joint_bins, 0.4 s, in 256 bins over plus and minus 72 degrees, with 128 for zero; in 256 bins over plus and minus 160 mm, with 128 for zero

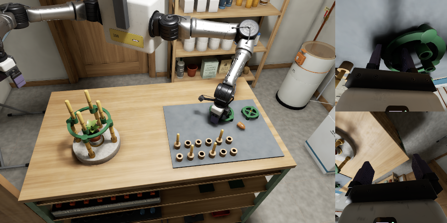R joints 100 35 -90 77 96 -97 42, 619 -234 281, 0 0 -100, 0 -100 0, 94. L joints 81 110 -112 116 79 -62 -96, 224 588 28, 0 0 -100, -97 24 0, 44. Torso joints 357. Base. Camera 1030 642 882, -63 -26 -73, -40 92 2

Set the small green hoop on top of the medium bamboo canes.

128 128 128 128 128 128 128 255 128 130 134 131 130 122 129 90 128 128 128 128
